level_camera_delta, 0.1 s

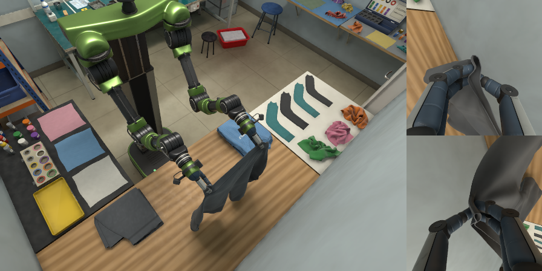R 80 850 289, 64 64 -43, -15 65 74, 0, tips 0 -5 141, 12 8 145, -12 8 144. L 320 850 497, 64 62 -45, 5 -62 -78, 0, tips 0 3 141, 12 -9 145, -12 -9 145. Base. Camera 2160, 6 84 54, 100 -7 0

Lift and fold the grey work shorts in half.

R498500499500500500500t500515492i500487495m500487494 L502499502500500500500t500487493i500515493m500513494 B500500500
